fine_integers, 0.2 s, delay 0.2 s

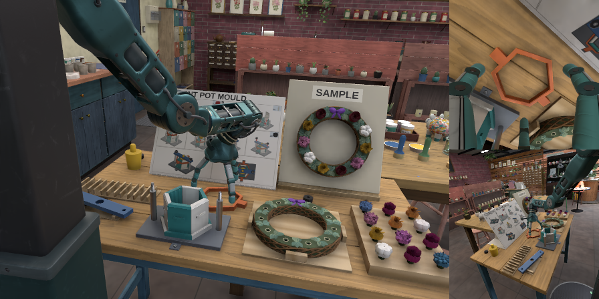R 458 -210 52, 0 -1 -100, 3 -100 1, 146, tips 0 -82 153, 70 41 152, -70 41 152. Base. Camera -412 -325 520, 92 11 -37, 14 -99 4
45848,-21040,5157,31339,527,9,14636,0,-8188,15265,7039,4064,15232,-7039,4064,15211,0,0,0

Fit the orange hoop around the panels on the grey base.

45921,-21034,4535,31419,531,35,14677,0,-8179,15270,7056,4108,15220,-7056,4108,15199,-6,0,-1
